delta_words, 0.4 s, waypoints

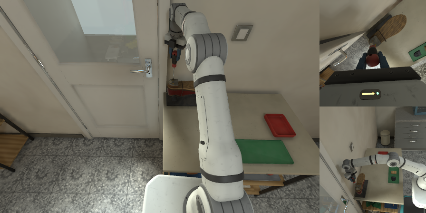R 84 470 747, 1 100 3, 83 1 -56, 33. Base. Head 5 50. Camera 820, 0 77 64, 100 0 0

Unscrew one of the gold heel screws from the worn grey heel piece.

R right 2 down 5 near 1 ccw 54 tipright 2 close 9 B500500500 E500499
